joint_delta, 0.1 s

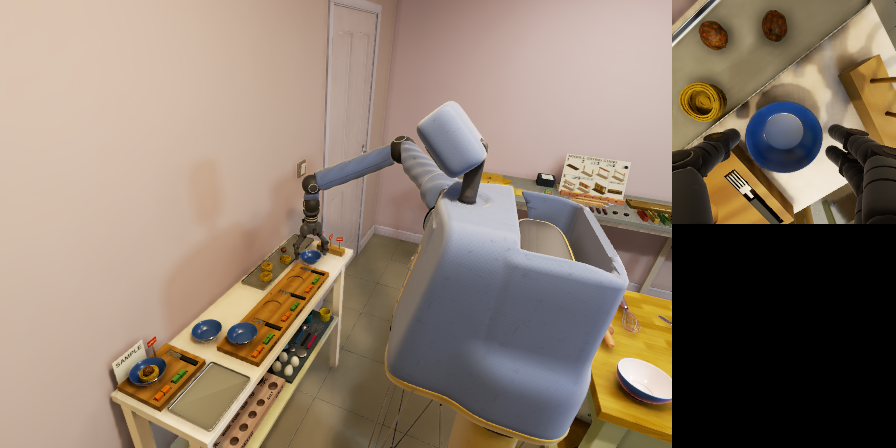R joints 103 64 -124 99 -67 2 -104, 695 -554 46, 0 0 -100, -67 -74 0, 114, tips 0 -69 176, 15 67 178, -15 68 178. Torso joints 776. Base. Camera 75 839 994, 30 -84 -46, -93 -36 5

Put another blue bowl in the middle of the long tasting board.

R489499500498510494499501t500500500i500500500m500501500 B500500500
